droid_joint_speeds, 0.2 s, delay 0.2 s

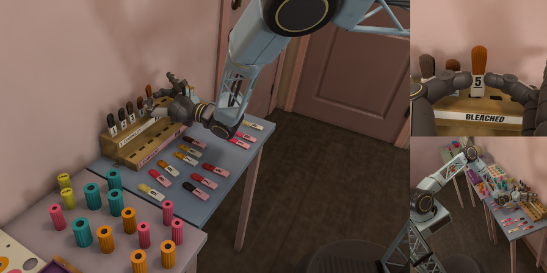R joints -19 81 -29 99 29 -70 109, 903 -154 937, 94 -34 -6, -34 -94 8, 15, tips 0 -21 158, 30 108 170, 0 18 162, -30 94 176. Torso joints 677. Camera 582 703 1464, 13 -79 -60, -98 -19 5

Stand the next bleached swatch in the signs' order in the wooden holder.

[0.00, 0.03, 0.01, -0.04, 0.05, -0.02, -0.04, 1.00, 0.000, 0.000, 0.000, 0.000, 0.000, 0.000, 0.000, 0.000, 0.000, 0.000, 0.000, 0.000, -0.001]
